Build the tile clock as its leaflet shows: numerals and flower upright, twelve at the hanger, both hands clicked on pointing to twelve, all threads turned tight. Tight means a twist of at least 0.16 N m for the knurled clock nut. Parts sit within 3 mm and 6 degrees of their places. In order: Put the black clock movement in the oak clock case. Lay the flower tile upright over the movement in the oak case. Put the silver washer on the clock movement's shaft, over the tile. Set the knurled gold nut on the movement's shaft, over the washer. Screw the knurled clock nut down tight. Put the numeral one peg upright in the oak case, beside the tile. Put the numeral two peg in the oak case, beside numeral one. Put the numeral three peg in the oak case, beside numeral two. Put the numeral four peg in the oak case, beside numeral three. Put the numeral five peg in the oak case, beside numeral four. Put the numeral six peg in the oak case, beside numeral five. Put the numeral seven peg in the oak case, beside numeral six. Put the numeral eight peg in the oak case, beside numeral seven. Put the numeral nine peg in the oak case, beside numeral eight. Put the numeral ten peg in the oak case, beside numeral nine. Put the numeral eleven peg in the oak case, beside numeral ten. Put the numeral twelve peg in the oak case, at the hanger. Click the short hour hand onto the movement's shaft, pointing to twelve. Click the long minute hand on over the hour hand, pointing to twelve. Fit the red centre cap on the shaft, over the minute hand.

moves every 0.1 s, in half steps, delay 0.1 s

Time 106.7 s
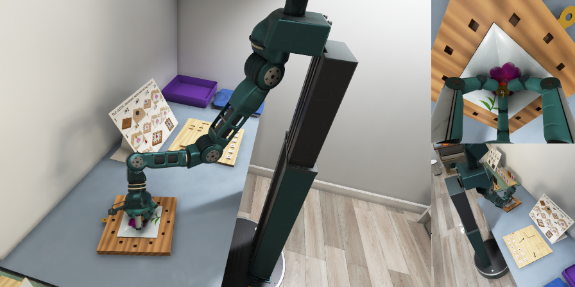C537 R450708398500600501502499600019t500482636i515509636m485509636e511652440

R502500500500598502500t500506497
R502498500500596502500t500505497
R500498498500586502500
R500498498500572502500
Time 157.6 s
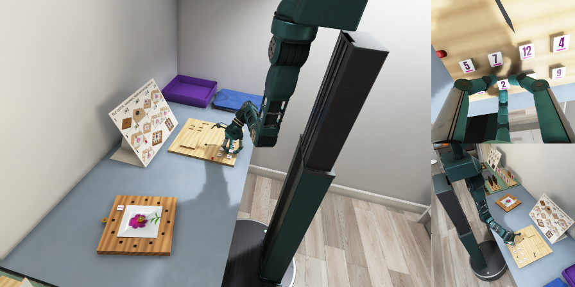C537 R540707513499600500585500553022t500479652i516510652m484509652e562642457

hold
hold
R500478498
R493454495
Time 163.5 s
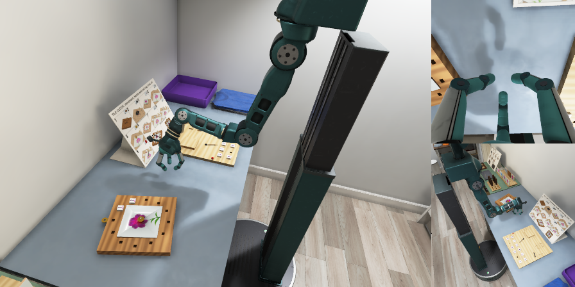C537 R473695468499600500574501568035t500474652i522513652m478513652e548641457

R584502610502506498500
R584502612502506498500
R582502613502508498500
R584502610502508498500
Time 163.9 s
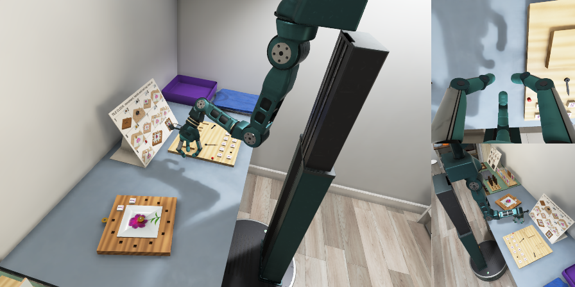C537 R491695492500600500577500563035t500474652i522513652m478513652e554642459

R584502610502506498500
R582502613502506498500
R582500613502506498500
R584500612500506498500
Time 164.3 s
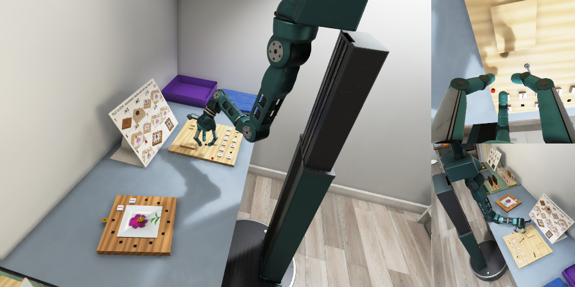C537 R510695516500600500580500560035t500474652i522513652m478513652e554641468

R584502612500508498500
R584502612502508498500
R582506611502506498500
R577516603502506500500
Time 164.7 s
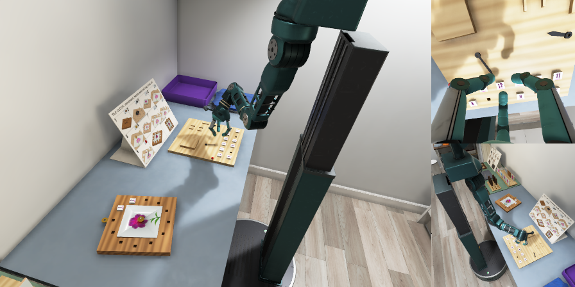C537 R528695540500600500583500555035t500474652i522513652m478513652e556636485

R563528583
R538540550502502498500
R517542522502502498500
R505540505
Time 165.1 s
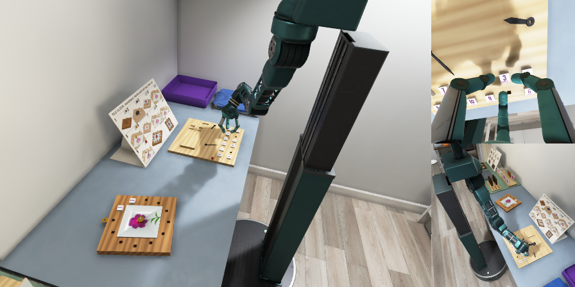C537 R538703552500600500585500553035t500474652i522513652m478513652e558629498

R500530500
R498516498
R498504500500500500500
hold
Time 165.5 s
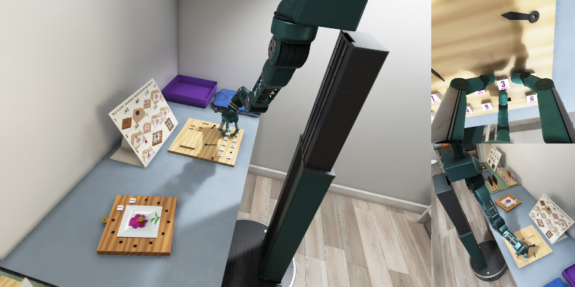C537 R538707552500600500585500553035t500475652i522513652m478513652e558628499

hold
R500502500t500503500i497498500m503498500
Rt500504500
R500502502i497498500m503498500
Rt500504500i496498500m503498500
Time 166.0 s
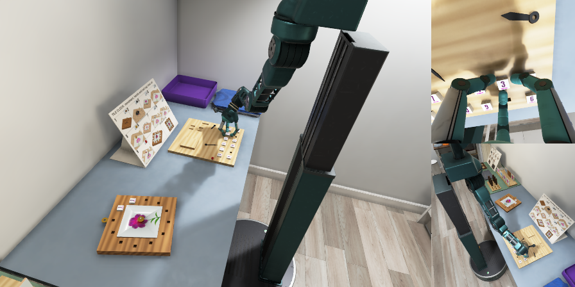C537 R537707552500600500585500553029t500477652i520512652m480511652e558628500

Rt500504500m503498500
Rt500499500i496498500m503498500
Ri496498500m504498500
Rt500502500i499499500m501499500
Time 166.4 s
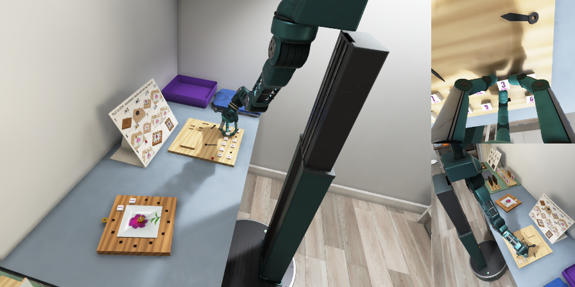C537 R538707553500600500585500553024t500478653i516509653m483510653e558628500

Rt500506498i496498498m504497498
Rt500510497i492495496m508495496
Rt500510496i491494495m510494495
hold
Rm509494495
Rm509494495
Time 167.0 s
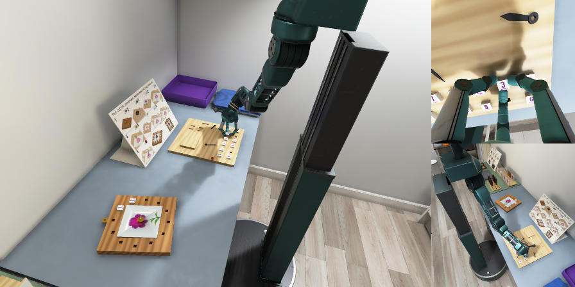C537 R537707553500600500585500553021t500479652i515509652m484509652e558628500

hold
hold
R500478498
R495456491
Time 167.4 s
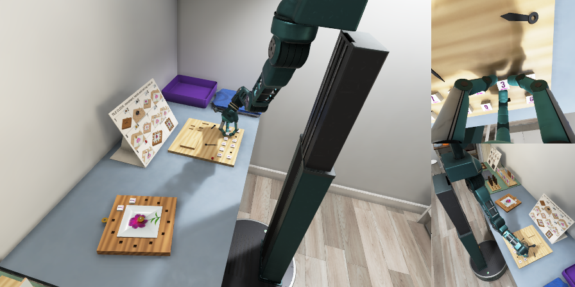C537 R538707552500600500585500553021t500479652i515509652m484509652e558628499

R475448463500498500500i492494495m508494495
R453452429500496500500i492494495m508494495
R436468403500494500500i492494496m508494496
R426488392498494500500i492494496m508494496
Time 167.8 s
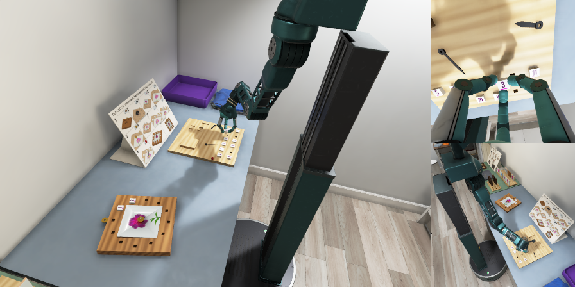C537 R531696543500600501584499555021t500479652i515509651m484509651e556636484

R424498389498494500500i493494496m508493496
R426500390498494500500i492494496m508493496
R426500390498494502500i492494496m508493496
R426500390498494502500i493494496m508493496
